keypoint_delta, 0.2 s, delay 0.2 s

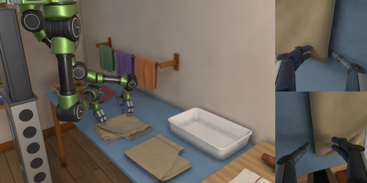R -259 770 1394, 27 96 -7, 58 -22 -78, 55, tips 0 -37 146, 12 36 147, -12 36 146. L -97 772 1508, -1 96 -28, -58 22 79, 56, tips 0 37 145, 12 -36 147, -12 -36 147. Base. Camera 811, -1 38 93, 100 3 0

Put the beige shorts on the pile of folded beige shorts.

R500520499497501503502500496t500500500i500501500m500501500 L499519500499501503504499496t500500500i500500500m500500499 B500500500
